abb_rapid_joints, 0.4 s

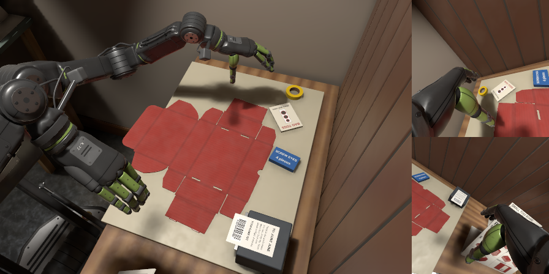R joints 120 4 -81 93 -97 99 -92, 418 86 333, 0 0 -100, 100 0 0, 96, tips 15 -12 123, 21 106 124, 4 106 125, -13 107 122, -28 104 102. L joints 18 60 20 91 45 -70 19, 503 606 185, 34 5 -94, -82 -47 -32, 96, tips 15 12 123, 21 -106 124, 4 -106 125, -13 -107 122, -28 -104 102. Torso joints 356. Base. Camera 714 -104 895, -27 51 -81, 91 42 -3
T_ROB_R: MoveAbsJ [120.1,3.9,-80.8,92.7,-96.5,98.9,-92.3], vmax, fine, tool0;
T_ROB_R: g_MoveTo 96.0;
T_ROB_R: Set_thumb [14.9,-12.0,123.1];
T_ROB_R: Set_index [21.1,105.6,124.2];
T_ROB_R: Set_middle [3.9,106.3,125.3];
T_ROB_R: Set_ring [-12.6,106.7,121.6];
T_ROB_R: Set_little [-28.2,104.3,102.2];
T_ROB_L: MoveAbsJ [17.7,60.2,19.7,91.5,44.7,-69.9,19.3], vmax, fine, tool0;
T_ROB_L: g_MoveTo 96.0;
T_ROB_L: Set_thumb [15.0,12.1,123.1];
T_ROB_L: Set_index [21.1,-105.7,124.2];
T_ROB_L: Set_middle [4.0,-106.2,125.3];
T_ROB_L: Set_ring [-12.5,-106.9,121.6];
T_ROB_L: Set_little [-28.1,-104.4,102.2];
Set_torso [355.9];
Set_base [0.0,0.0,0.0];

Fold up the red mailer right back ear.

T_ROB_R: MoveAbsJ [120.2,3.9,-80.8,92.7,-96.5,99.0,-92.2], vmax, fine, tool0;
T_ROB_L: MoveAbsJ [30.5,50.7,4.6,81.8,24.7,-56.1,21.6], vmax, fine, tool0;
T_ROB_L: Set_thumb [15.0,12.0,123.1];
T_ROB_L: Set_index [21.1,-105.6,124.2];
